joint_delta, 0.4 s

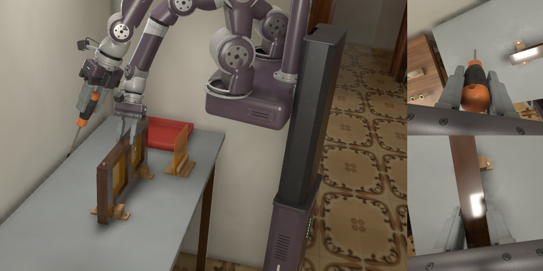R joints -33 59 25 73 63 26 53, 408 138 204, -9 42 -91, 98 20 0, 34. L joints 34 0 35 115 0 7 126, 367 393 423, 31 21 -93, -30 -91 -30, 33. Torso joints 938. Base. Camera -326 1354 928, 32 -84 -44, -92 -39 8

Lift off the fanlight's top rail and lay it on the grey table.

R500477496521489502512466 L500499500501500500500467 B500500500
